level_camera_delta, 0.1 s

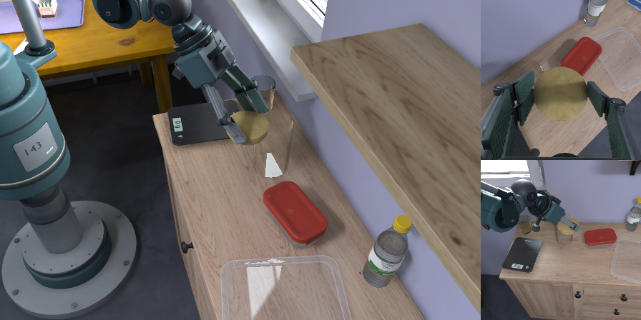R 26 669 743, 52 82 -22, -37 -2 -93, 97. Camera 896, 1 73 68, 100 -2 0

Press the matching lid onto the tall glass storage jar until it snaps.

R536488533501493498490
